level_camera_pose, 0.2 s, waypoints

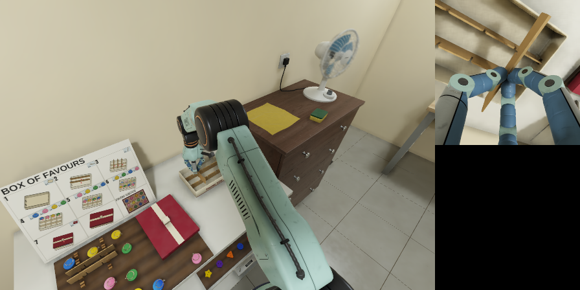R -102 694 630, 5 100 -6, -79 0 -61, 0, tips 0 -8 146, 5 5 146, -6 5 146. Base. Camera 779, 0 65 76, 100 0 0
R475674407505600494421500439000t500500500i500500500m500500500 B500500500

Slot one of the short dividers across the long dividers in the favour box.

R474675407506600499421504439005t500515491i483489488m517489488
